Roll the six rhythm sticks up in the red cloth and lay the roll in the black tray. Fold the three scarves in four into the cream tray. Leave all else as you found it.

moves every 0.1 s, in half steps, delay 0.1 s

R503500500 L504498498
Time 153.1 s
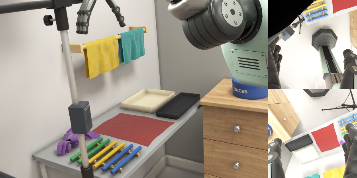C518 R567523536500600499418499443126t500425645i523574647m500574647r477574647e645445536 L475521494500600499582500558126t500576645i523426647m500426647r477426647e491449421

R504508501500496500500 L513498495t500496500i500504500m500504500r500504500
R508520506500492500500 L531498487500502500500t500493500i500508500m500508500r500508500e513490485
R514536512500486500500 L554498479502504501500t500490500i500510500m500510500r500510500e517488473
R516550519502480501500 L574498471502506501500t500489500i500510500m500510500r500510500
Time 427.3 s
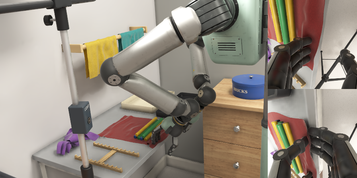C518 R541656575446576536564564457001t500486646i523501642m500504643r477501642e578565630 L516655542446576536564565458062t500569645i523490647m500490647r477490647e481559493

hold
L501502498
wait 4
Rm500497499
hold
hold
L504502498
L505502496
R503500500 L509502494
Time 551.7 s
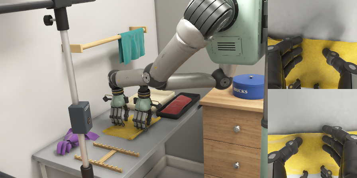C518 R503653581495600503445500417040t500470645i523528647m500528647r477528647e595601575 L475653600504600497555500583040t500530645i523472647m500472646r477472647e517575527

R501504498 L504504498
R501504498 L504504498
R500504500
R500504500
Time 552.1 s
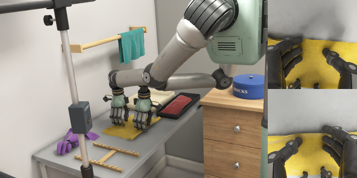C518 R503653581495600503445500417039t500470645i523528647m500528647r477528647e595601575 L475653600504600497555500583040t500530645i523472646m500472646r477472647e517575527

R500504500m500501500 L502504497m500500501
hold
R502504501
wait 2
Rt500503500i500497500m500497500r500497500 Lt500496500i500503501m500504500r500504500
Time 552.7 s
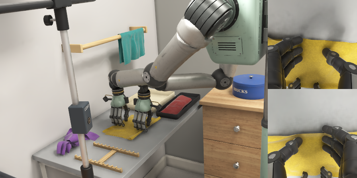C518 R503654581495600502445499417039t500470645i523528646m500527646r477528647e595601575 L474653600504600497555501583040t500530645i523472646m500473647r477472647e517575527

Rt500505500i500495500m500496500r500495500 L504506498t500495500i500504501m500505500r500505500
Rm500496500 Lt500495500i500504500m500505500r500505500
Rt500505500m500496500r500495500 Lt500495500i500505500m500505500r500505500
R502504501501500498500t500504500i500495500m500496500r500495500 L504504498t500495500i500505500m500505500r500505500
Rt500504500m500496500r500495500 Lt500495500m500505500r500505500
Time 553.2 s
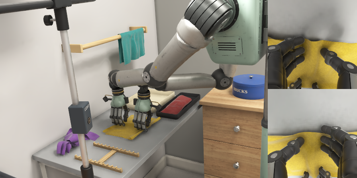C518 R503654581495600502445499417031t500475645i523526646m500524646r477523646e594601575 L474653600504600497555501583030t500525645i523476646m500477646r477477647e517575527

Rt500504500m500496500r500495500 Lt500495500i500504501m500505500r500505500
R504506501t500504500i500496500m500496500r500495500 Lt500495500i500504501m500504500r500505500
Rt500504500i500496500m500496500r500495500 Lt500495500i500504501m500504501r500505500
Rt500504500m500496500r500495500 L504506498t500495500i500504500m500504500r500505500
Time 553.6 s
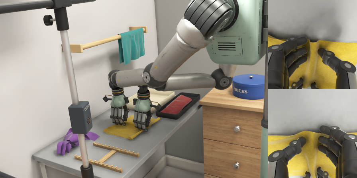C518 R503654581496600502445500417021t500480645i523523646m500519646r477517647e594601575 L474653600504600497555501583018t500519645i523482646m500483646r477484647e517575527

Rt500504500i500496500m500496500r500495500 Lt500495500i500504500m500505500r500505500
Rt500504500i500496500m500496500r500495500 Lt500495500i500504500m500505500r500505500
Rt500504500m500496500r500495500 Lt500495500i500504501r500505500
Rt500504500i500496500m500496500r500495500 Lt500495500i500503501m500504500r500505500
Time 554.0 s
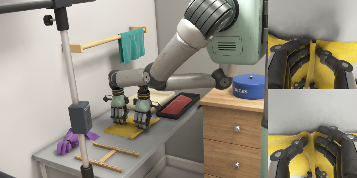C518 R503654581496600502445500417013t500484645i523519646m500514646r477511647e594601575 L475653600504600497555500583009t500514645i523488646m500488646r477489647e517575527

R503504500t500504500m500496500r500495500 L502504497t500494500i500504501m500505500r500506500
Rt500504500i500497501m500496500r500495500 Lt500494500i500504501r500506500
R503506500t500504500i500497501m500496500r500495500 Lt500499499i500505500m500501499r500506499
Rt500504501i500496501m500496501r500494500 L504506498t500499499i500506500m500501499r500506499
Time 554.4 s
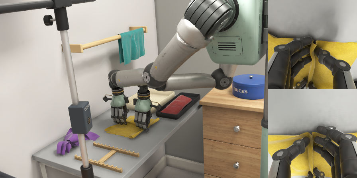C518 R503654581496600503445500417005t500487645i523517646m500510646r477506647e594601575 L474653600504600497555500583006t500512646i523491647m500488648r477494647e517575527

Rt500504500i500496500m500496500 Li500506500
R503506502t500505500i500495500m500495500 Li500506500
Rt500501499i500495500m500493499 L503504500t500494498i500501499m500503499
Ri500495500m500498499 Lt500488495i500503498m500506498r500505497
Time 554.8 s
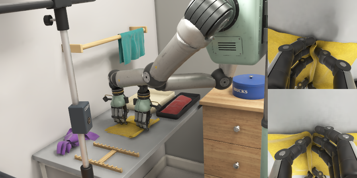C518 R503653581496600503445500417001t500489646i523512646m500508648r477503648e594600575 L475653600504600497555500583007t500513646i523498647m500488647r477498647e517575527

R504506501t500501499i500495500 Lt500483493i500505497m500509497r500508496
Ri500495500 Lt500484492i500506497r500508496
Ri500495500
Ri500495500 L502504497m500509497
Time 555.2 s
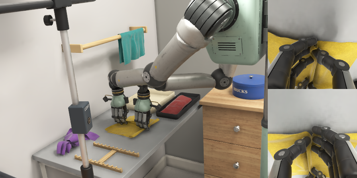C518 R503654581496600503445500417002t500488645i523507646m500508647r477502647e594601575 L475653600504600497556500583001t500508644i523501644m500489647r477499646e517575527

Ri500495500
Ri500501500r500498499 Li500501499
Rt500507497i500499499m500496498r500495498
R503508500t500513494i500496497m500493497r500492496
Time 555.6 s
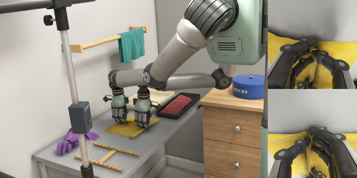C518 R503654581496600503445500417001t500488645i523503646m500508647r477502647e594601575 L475653600504600497556500583001t500507644i523503643m500489647r477499646e517575527

Rt500516492i500494497m500491496r500490495
R506506499t500515493 L501506498
Rr500492496
hold
R504506498 L501504498
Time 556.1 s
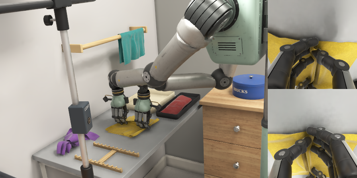C518 R503654581495600503445500417001t500490645i523497643m500508647r477500646e594601575 L475653600504600497556500583001t500507644i523503643m500489647r477499646e517575527

hold
hold
hold
hold
hold
R504508498
hold
R504506498
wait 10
Le486490502
Le476480503
L501502498e474474506
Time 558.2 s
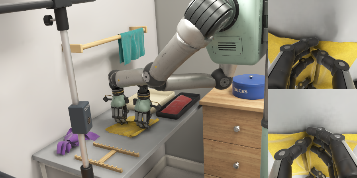C518 R503654581495600503445500417001t500490645i523497643m500508647r477500646e594601575 L475653600504600497556500583001t500507644i523503643m500489647r477499646e516574527

Lt500488494e474470509
Le475464512
Le475460514
R504504498 L501500498e479468512
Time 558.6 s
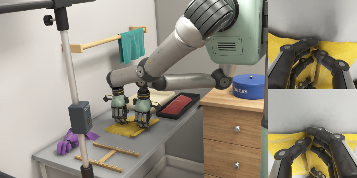C518 R503654581495600503445500417001t500490644i523497643m500508647r477500646e594600575 L475653600504600496556501583001t500507644i523503643m500489647r477499646e511569529

R504500498 L501496498e488482506
R504494498 L501490498e493490503
R504488498 L501484498502498501500e496494499
R504484498 L500480497e497498498
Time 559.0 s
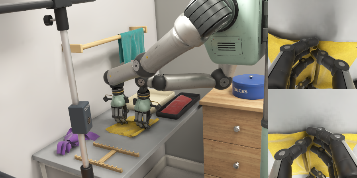C518 R503653581496600503445500417000t500490644i523497643m500508647r477500646e594601575 L475652600504600496556501583001t500507644i523503643m500489647r477500646e509565530

R504482498 L500480497
R504482498 L501480498
R504482498 L500478500
R502478497 L500476500
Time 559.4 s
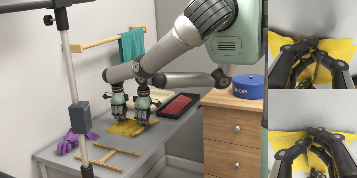C518 R503650581496600503445500417000t500490644i523497643m500508647r477499646e594600576 L475649600504600497555500583000t500507644i523503643m500489647r477501645e508566529

R502474497 L501470498
R503466495 L501464498
R502460497 L500456500
R504458498 L500454500
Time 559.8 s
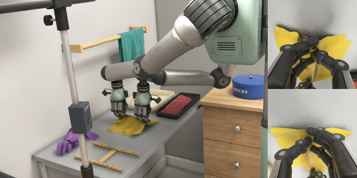C518 R503643581496600503445500417000t500490644i523497643m500508647r477499646e593600578 L475642600504600497555500584000t500507644i523503643m500489647r477501645e509567529

R504456498 L500454500
R504458498 L501454498501500498500e496486509
R504456498 L500452500
R502454497 L500452500
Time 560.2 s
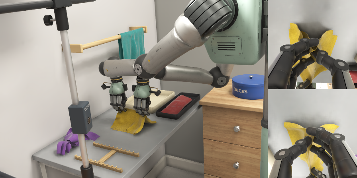C518 R503635581496600503445500417000t500490644i523497643m500508647r477499646e592599580 L475635600504600497555500583000t500507644i523503643m500489647r477501645e509566530

R502456497 L501452498
R505458496 L503454500
R505458496e488498479 L503456500
R504470498e492500460 L501466498
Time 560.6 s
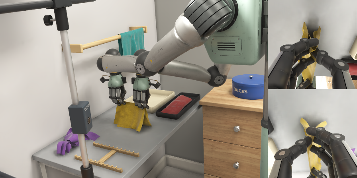C518 R503625581496600503445500417000t500490644i523497643m500508647r477499646e589598580 L474625600505600498555499583000t500507644i523503643m500489647r477501645e513565534

Re495500469 L500480497
R502496497
hold
L500494500
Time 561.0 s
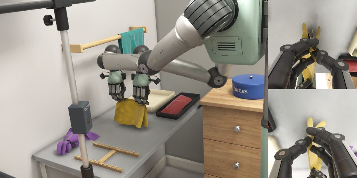C518 R503622581496600503445500417000t500490644i523497643m500508647r477499646e589599576 L474622600505600497555500583000t500507644i523503643m500489647r477501645e514564534

hold
hold
hold
hold
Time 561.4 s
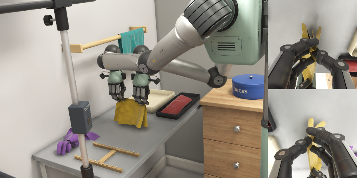C518 R503622581496600503445500417000t500490644i523497643m500508647r477499646e589598576 L474622600505600497555500583000t500507644i523503643m500489647r477501645e514564535

hold
hold
hold
hold
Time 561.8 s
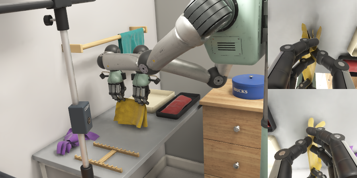C518 R503622581496600503445500417000t500490644i523497643m500508647r477499646e589598576 L474622600505600497555500583000t500507644i523503643m500489647r477501645e514564535

hold
hold
hold
hold
R504500505502494504500 L498496499e496502495
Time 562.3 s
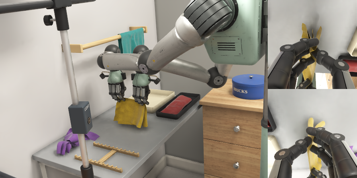C518 R503622581496600503445500417000t500490644i523497643m500508647r477499646e589598576 L474622600505600497555500583000t500507644i523503643m500489647r477501645e514564535

R507500515507488507500 L494498501e495504494
R509500526509482511500 L492500501500498503500
R509500533512476514500 L492500501
R507500539515472513500 L490500503500496503500
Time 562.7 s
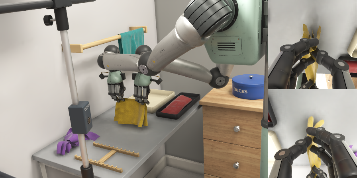C518 R504622584490599506452501412000t500490644i523497643m500508647r477499646e592600577 L473622601504600497555500584000t500507644i523503643m500488647r477502645e514565534

R506500541515472513500 L489498502502496504500e493502493
R506500541515472510500 L491498499503496502500e499508492
R503500541515472510500 L492498497503496502500e497506493
R499500543516470509500 L490496498504494505500e499510492
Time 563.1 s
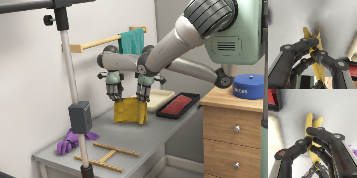C518 R505623594478597514474508404000t500491644i523497643m500509647r477499646e600602582 L471622601502600499552500585000t500506644i523503643m500488647r477504644e513566532

R497500542517470504500 L492498497505492506500e506520487
R493496541516470502500 L495496494509488509500e512528484
R490494539514470500500 L493494493510486510500e515534479
R488494538514470500500 L491494491514484512500e520542472
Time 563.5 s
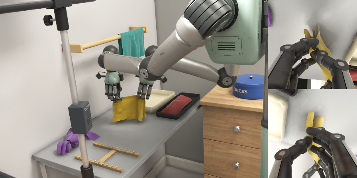C518 R503623602472594519493517402000t500491644i523497643m500509647r477500646e602602583 L469622601498600503547499588000t500506644i523503643m500488647r477505643e515570530

R486494537514470500500 L492494490515482513500e519544467
R481492538516468499500 L494494488518478513500e517542463
R476490537514468498500 L494492491519476511500e513538460
R475490536513470499500 L493492493517476510500e510534461
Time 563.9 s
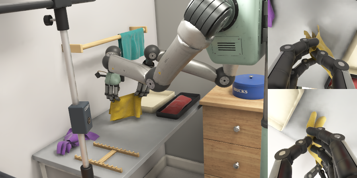C518 R500622611468592522516528405000t500491644i523497643m500509647r477500646e600601585 L467621600488598513535492593000t500506644i523503643m500488647r477505643e520580523

R473490535513470499500 L493492493516474509500e505528462
R471490534511470498500 L496490492515472506500e504524466
R469488534510470500500 L495490494517470504500e503520468
R468488529509472501500 L495492494515470503500e500516473
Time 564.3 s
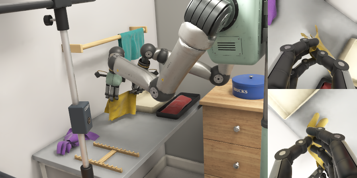C518 R493620619465591522538535414000t500491644i523497643m500509647r477500646e594599586 L466619599479595522516481597000t500506643i523503643m500488647r477506643e522587515

R470488525507474500500 L496490495513470502500e497512476
R469486523507476500500 L496490495514468500500
R471486521507476500500 L495490497514468500500
R470488518506478502500 L496490495513470499500
